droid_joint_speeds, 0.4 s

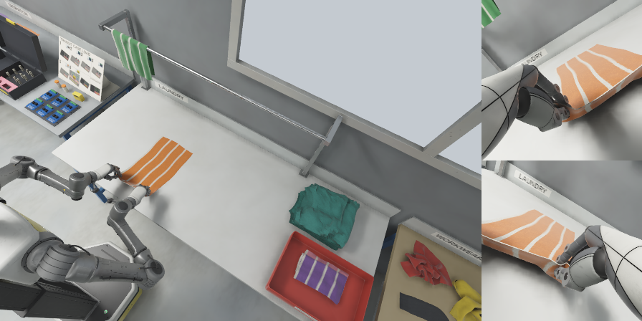R joints 19 41 -59 127 -16 -75 80, 535 -131 49, 32 13 -94, 95 -3 32, 0, tips 19 53 131, 25 62 137, 5 58 135, -11 53 132. L joints 33 39 -74 123 -14 -79 91, 543 62 49, 32 -15 -94, -95 2 -32, 0, tips 19 -51 131, 26 -59 136, 5 -57 135, -11 -52 131. Torso joints 733. Base. Camera 180 -797 1461, 51 18 -84, 48 -87 11

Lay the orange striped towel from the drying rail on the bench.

[-0.02, 0.01, -0.02, 0.00, -0.01, 0.01, 0.01, 1.00, 0.000, 0.000, 0.000, 0.000, 0.000, 0.000, 0.000, 0.000, 0.000, 0.000, 0.000, 0.000, -0.03, 0.00, -0.01, 0.00, -0.01, 0.01, 0.01, 1.00, 0.000, 0.000, 0.000, 0.000, 0.000, 0.000, 0.000, 0.000, 0.000, 0.000, 0.000, 0.000, 0.000, 0.000, 0.000, 0.000]
